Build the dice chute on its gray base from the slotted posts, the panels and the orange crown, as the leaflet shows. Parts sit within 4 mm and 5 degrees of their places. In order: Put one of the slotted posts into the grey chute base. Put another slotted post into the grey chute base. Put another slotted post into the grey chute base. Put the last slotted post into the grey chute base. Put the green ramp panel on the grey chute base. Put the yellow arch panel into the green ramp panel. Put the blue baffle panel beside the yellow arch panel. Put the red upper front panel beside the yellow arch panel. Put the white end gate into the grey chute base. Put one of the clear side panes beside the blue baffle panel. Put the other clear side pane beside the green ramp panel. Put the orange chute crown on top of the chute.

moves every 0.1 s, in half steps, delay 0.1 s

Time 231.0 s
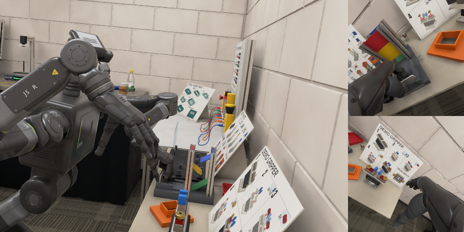C511 R480555415500600500599500490096t515488623i521606624m504606625r487607622l472604602e399556398 L501619533504600500400504507009t514466624i523442625m506442625r490458556l478459552e499558609

Lt501501500r500501504l501501505
Ll501501504
Lr500502503l501501504
Lr500502503
Lr500501503
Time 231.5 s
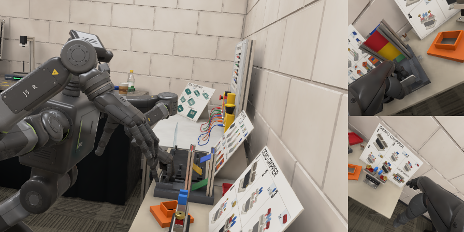C511 R480555415500600500599500490096t515488623i521606624m504606625r487607622l472604602e399556398 L501619533504600500400504507014t515467624i523439626m506439625r490460562l479461558e499558609

Ll500500501
Lr500499501
L499492502t500503500i500497500m500496500r500499501
L499480502r500499501
L498458504
L498436504r500500501
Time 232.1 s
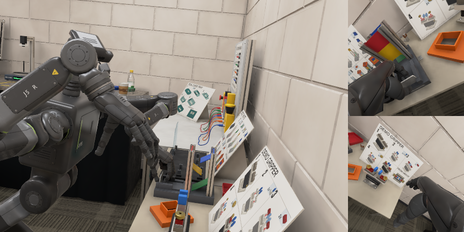C511 R480555415500600500599500490096t515488623i521606624m504606625r487607622l472604602e399556398 L501617533504600500400504507019t515470624i523437626m506436625r490460565l479461560e499557610

L500432515
L504446535
L507460564e470478572
L511466590e455486603
L513466610e435492627
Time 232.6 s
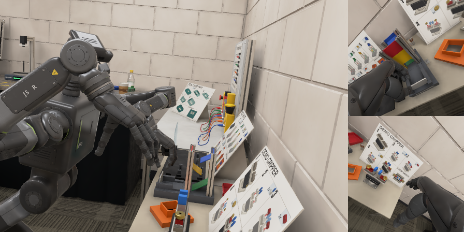C511 R480555415500600500599500490096t515488623i521606624m504606625r487607622l472604602e399556398 L502604541504600500400504507020t515470624i523436626m506435625r490460566l479461560e493550624

L513466615499502502500e420502633
L512466617e407510627
L513468615501502503500e399516615
L513468615e391518603
L513468615501502503500
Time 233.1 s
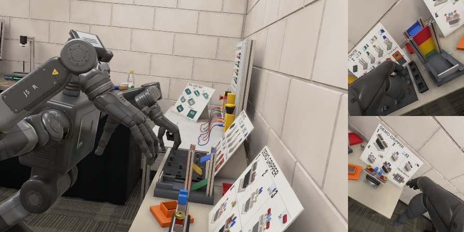C511 R480555415500600500599500490096t515488623i521606624m504606625r487607622l472604602e399556398 L505595572503600500400503509020t515470624i523436626m506435625r490460566l479461560e470553654

L514466618
L514466618
L515468616499502502500
L516466618
L515468616
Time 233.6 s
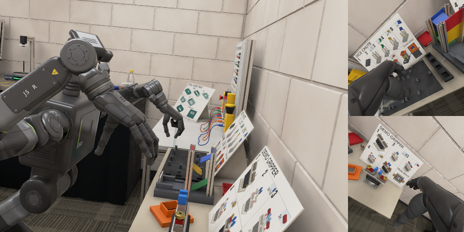C511 R480555415500600500599500490096t515488623i521606624m504606625r487607622l472604602e399556398 L509588598501600499401502510020t515470624i523436626m506435625r490460566l479461560e443560668

L514466618502502501500
L513468610
L514472602
L511484584
L509502563501502503500
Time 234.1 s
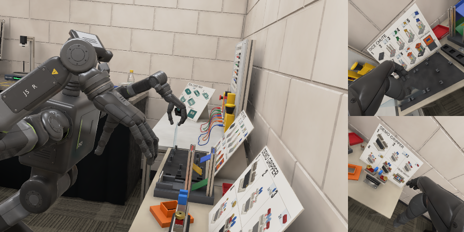C511 R480555415500600500599500490096t515488623i521606624m504606625r487607622l472604602e399556398 L512581626501600499401501511020t515470624i523436626m506435625r490460566l479461560e430565672

L505516539
L504522517
L502518505
L502512501
hold
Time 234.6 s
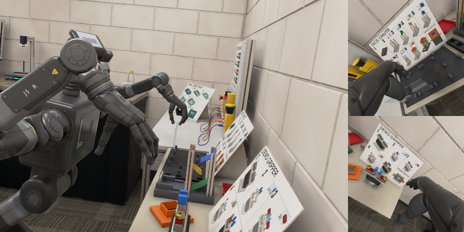C511 R480555415500600500599500490096t515488623i521606624m504606625r487607622l472604602e399556398 L513584632500600500401500512020t515470624i523436626m506435625r490460566l479461560e427566672

hold
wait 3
L502500496
hold
hold
hold
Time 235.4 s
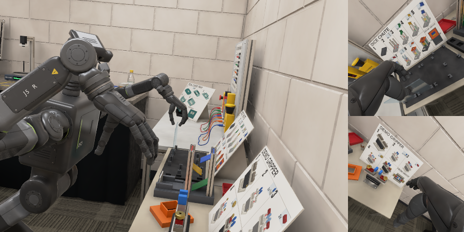C511 R480555415500600500599500490096t515488623i521606624m504606625r487607622l472604602e399556398 L513585631500600500401500512020t515470624i523436626m506435625r490460566l479461560e427566672

L500508500
L501518498t500498500i500503500m500502500
L501530498i500502500m500501500
L501536498t500494499i500503499m500502499r500500499l500500499
L500532500500498500500t500498500i500502500m500503500r499500500l501500500
